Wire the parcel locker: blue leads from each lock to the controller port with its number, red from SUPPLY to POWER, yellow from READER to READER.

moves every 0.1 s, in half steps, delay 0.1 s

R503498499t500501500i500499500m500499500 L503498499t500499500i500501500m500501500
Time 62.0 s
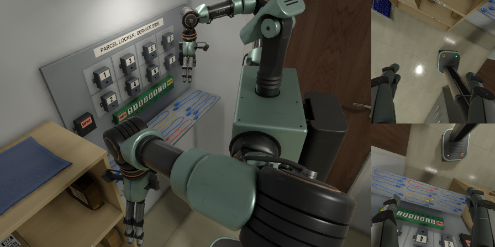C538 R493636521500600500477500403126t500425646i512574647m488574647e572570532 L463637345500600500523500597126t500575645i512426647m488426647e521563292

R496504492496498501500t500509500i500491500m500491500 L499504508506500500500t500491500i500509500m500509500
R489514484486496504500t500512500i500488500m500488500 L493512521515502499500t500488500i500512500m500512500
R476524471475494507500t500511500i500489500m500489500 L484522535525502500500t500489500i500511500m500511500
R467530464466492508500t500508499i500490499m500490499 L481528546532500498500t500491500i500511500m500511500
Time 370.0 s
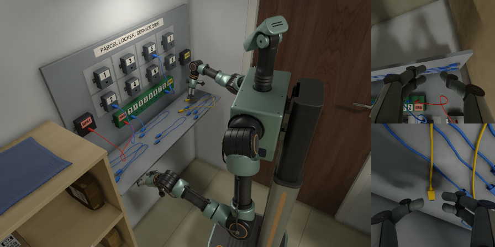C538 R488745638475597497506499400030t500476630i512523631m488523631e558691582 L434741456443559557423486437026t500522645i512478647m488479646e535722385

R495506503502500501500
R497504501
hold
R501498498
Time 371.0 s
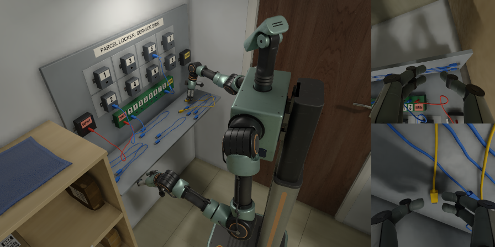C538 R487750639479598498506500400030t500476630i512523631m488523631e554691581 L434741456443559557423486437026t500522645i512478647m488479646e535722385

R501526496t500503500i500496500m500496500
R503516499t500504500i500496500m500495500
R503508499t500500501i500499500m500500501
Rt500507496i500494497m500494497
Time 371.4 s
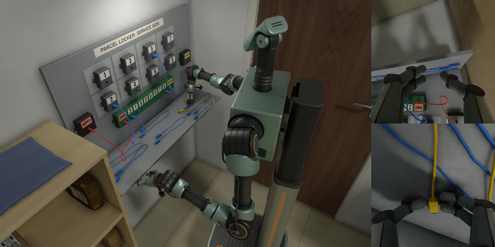C538 R487755639484599499506500400023t500479629i512519631m488519631e549690580 L434741456443559557423486437026t500522645i512478647m488479646e535722385

Rt500501500i500499500m500499500
Rt500503498i500497499m500496498
Rt500508496i500493497m500492497
Rt500503501i500496501m500496501
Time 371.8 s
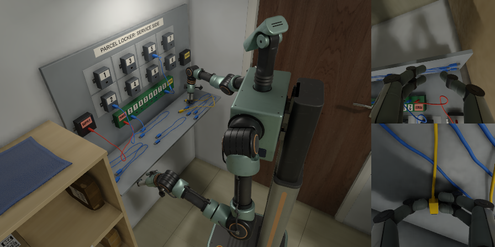C538 R487755639484599499506500400018t500482628i512517629m488516629e549690580 L434741456443559557423486437026t500522645i512478647m488479646e535722385

Rt500502502m500497502
Rt500495503i500498503m500503502
Ri500496501
Ri500495500
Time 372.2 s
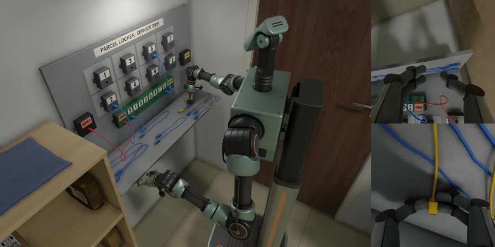C538 R487755639484599499506500400014t500483629i512512630m488515631e549690580 L434741456443559557423486437026t500522645i512478647m488479646e535722385

Ri500495500
Ri500495500
Rt500503500i500497500m500499500
Rt500512495i500494496m500492496
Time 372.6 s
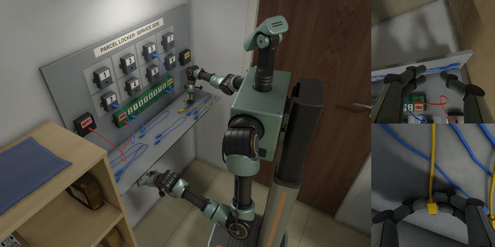C538 R487755639484599499506500400014t500481630i512507630m488517631e549690580 L434741456443559557423486437026t500522645i512478647m488479646e535722385

Rt500519489i500489492m500485492
R503496499t500523485i500484489m500482490
R503486499i500484489
R503474497
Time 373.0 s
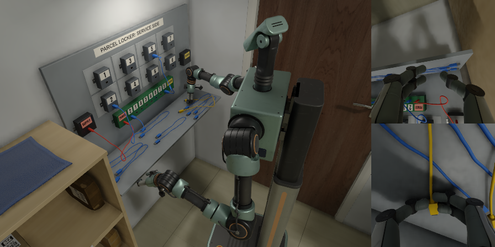C538 R487755639484599499506500400008t500485629i512506630m488514629e549690580 L434741456443559557423486437026t500522645i512478647m488479646e535722385

R504464495i500483489m500483490
R506464494t500521485m500482490
R506474496
hold
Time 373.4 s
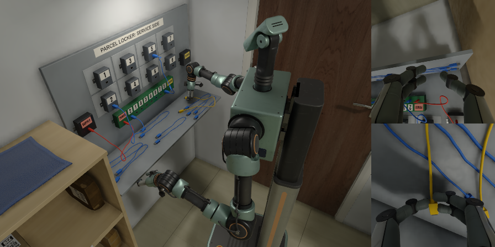C538 R487749638484599499506500400008t500486629i512507630m488514630e551690581 L434741456443559557423486437026t500522645i512478647m488479646e535722385

hold
hold
hold
R517480499500504506500
R531462502500508513500
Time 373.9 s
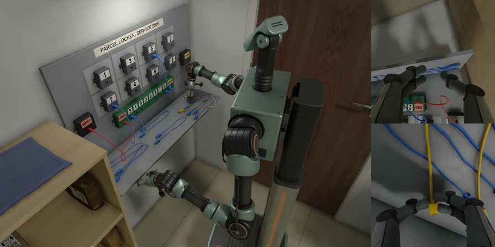C538 R487748638484599499506500400008t500486629i512507630m488514630e552690581 L434741456443559557423486437026t500522645i512478647m488479646e535722385

R536450512502518513500
R527448519502528513500
R518446523498532514500
R517446520493532516500
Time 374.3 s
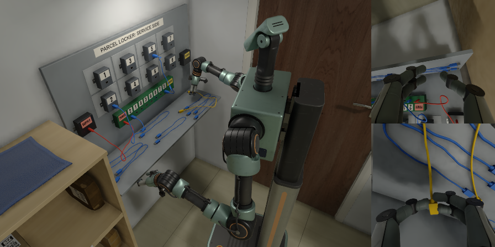C538 R493739641475597503491501400007t500486629i512507630m488514630e564691584 L434741456443559557423486437026t500522645i512478647m488479646e535722385

R526438517490532511500
R539428510491532508500
R546422494490534505500
R548424476488534505500
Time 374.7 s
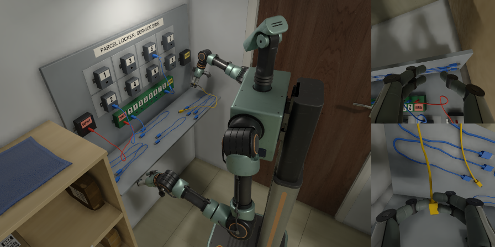C538 R499726645468595504468494405007t500486629i512507630m488514630e574685589 L433741456443559557423486437026t500522645i512478647m488479646e535722385

R542418469487532500500
R533410477490530497500
R520410511501524492500
R509414545511518491500
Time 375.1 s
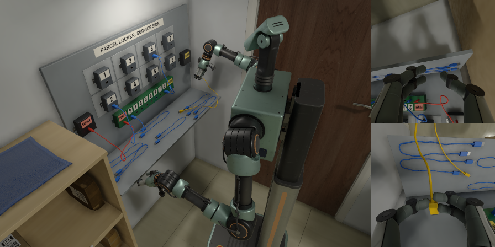C538 R507709640470595505448488415007t500486629i512507630m488514630e588674594 L434741456443559557423486437026t500522645i512478647m488479646e535722385

R495428561513514492500
R485444558511510493500
R479460544506506494500
R476472530504502493500
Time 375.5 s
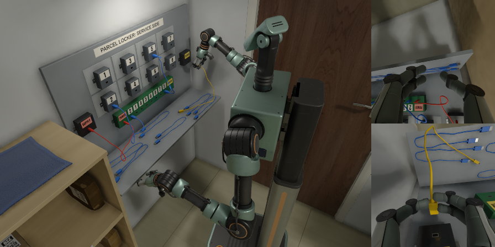C538 R505696653476596515440497420007t500486629i512507630m488514630e574673595 L433741456443559557423486437026t500522645i512478647m488479646e535722385

R475484517
R476488509501500496500
R482492505
R487494502501498498500
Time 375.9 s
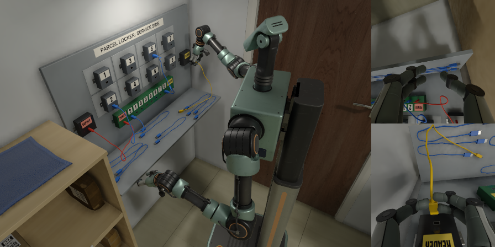C538 R500693657479597515440500420007t500486629i512507630m488514630e560671593 L434741456443559557423486437026t500522645i512478647m488479646e535722385

R494496500
R499496497503500499500
hold
hold
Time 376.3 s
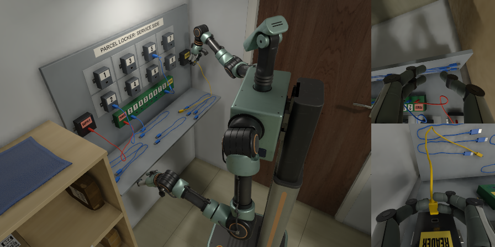C538 R499692657480597516440501420007t500486629i512507630m488514630e556670593 L434741456443559557423486437026t500522645i512478647m488479646e535722385

hold
hold
R497496503497500501500
R491494508496498501500
R486494510496498501500
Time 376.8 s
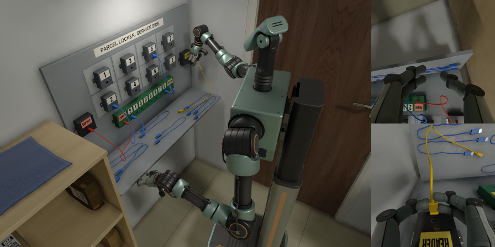C538 R499692657480597515440500420007t500486629i512507630m488514630e556670593 L434741456443559557423486437026t500522645i512478647m488479646e535722385

R485494508496498501500
R487496506
R490496505
R492496504
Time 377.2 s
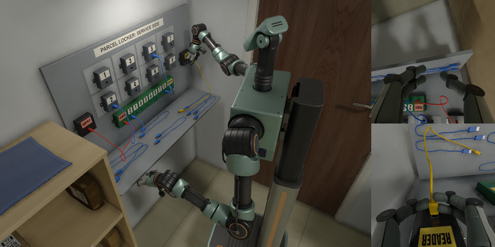C538 R495692660479597512441497419007t500486629i512507630m488514630e550665592 L434741456443559557423486437026t500522645i512478647m488479646e535722385

R495496503
R493498502
R493498502
hold
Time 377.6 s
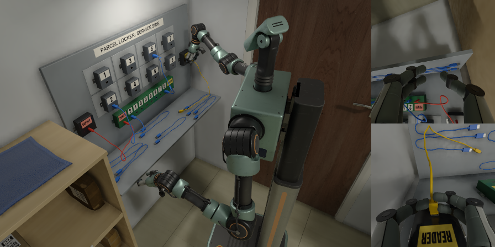C538 R494692661479597512441497419007t500486629i512507630m488514630e548663592 L434741456443559557423486437026t500522645i512478647m488479646e535722385

hold
hold
hold
R492500504
R489500507
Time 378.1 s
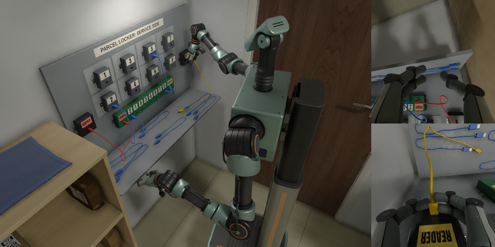C538 R494692661480597512441498419008t500486629i512507630m488514630e547663592 L434741456443559557423486437026t500522645i512478647m488479646e535722385

R487500508
R485502508
R482504509
R482504511
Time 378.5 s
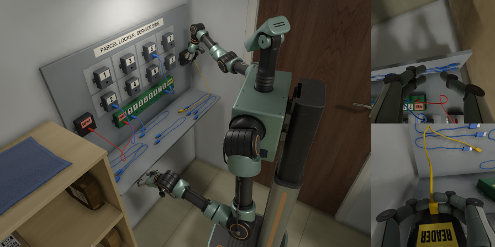C538 R493692661479597512441498419008t500486629i512507630m488514630e545661591 L434741456443559557423486437026t500522645i512478647m488479646e535722385

R484504510
R484504510
R484506510
hold
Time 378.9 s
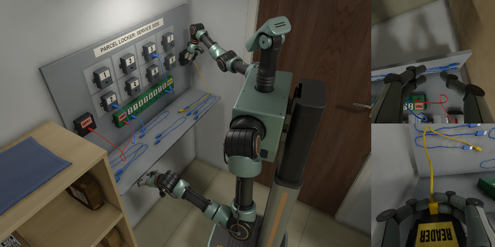C538 R492692662479597512441498419008t500486629i512507630m488514630e544659591 L434740455443559557423486437026t500522645i512478647m488479646e535722385

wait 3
R494502506t500519486i500485490m500484491
R500498500t500509494i500496496m500493496
R503498499t500496501i500510500m500504500
R503498497t500491502i500514501m500508501
